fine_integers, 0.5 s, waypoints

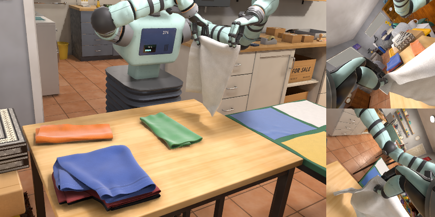R 438 4 1109, 18 0 -98, 3 100 1, 1, tips 14 35 103, 18 48 105, 4 49 105. L 623 4 1135, 8 -30 -95, -24 92 -31, 1, tips 15 -34 103, 17 -48 105, 4 -47 104. Base. Camera 1405 -752 1311, -79 49 -37, 51 86 6
43810,396,110907,460,29607,105,143,1396,3453,10299,1786,4835,10475,391,4878,10460,62322,405,113519,-3979,30358,-4843,98,1468,-3353,10327,1743,-4764,10490,384,-4656,10442,0,0,0

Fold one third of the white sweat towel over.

43808,388,110913,460,29607,106,0,1470,4862,9692,1709,3843,10059,349,4456,10264,62321,398,113523,-3975,30357,-4844,0,1407,-4517,9888,1706,-3725,10067,397,-4271,10255,-1,2,0
